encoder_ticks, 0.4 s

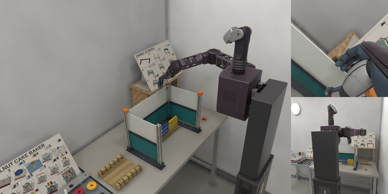R joints 88 36 -93 100 53 -69 68, 577 -86 367, 1 1 -100, 100 5 1, 41, tips 12 12 104, 18 66 106, 4 66 106, -11 66 102, -23 69 92. Torso joints 862. Base. Camera -344 1094 1157, 59 -64 -50, -76 -65 -7
3048,2461,994,3180,2655,1257,2823,41,12,12,104,18,66,106,4,66,106,-11,66,102,-23,69,92,862,0,0,2048

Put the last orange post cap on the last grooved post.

3063,2685,972,3343,2678,1315,2745,42,12,12,104,18,67,105,4,66,106,-11,66,102,-23,69,92,860,0,0,2048
